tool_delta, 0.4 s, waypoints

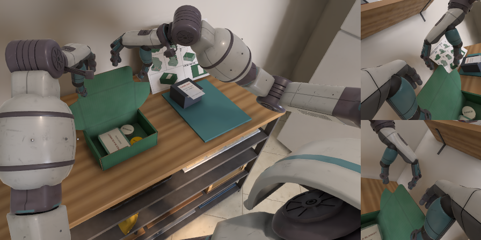R -131 469 701, -29 95 11, -91 -31 28, 72, tips 21 12 153, 30 104 155, 5 104 154. L -249 468 616, -1 95 31, -1 31 -95, 71, tips 21 -12 153, 30 -104 154, 5 -104 154. Base. Camera 1650, 7 71 70, 100 -9 0

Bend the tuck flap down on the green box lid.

R502495511500500500499t500500500i500499500m500500500 L502505511500500500501t500500500i500500500m500500500 B500500500
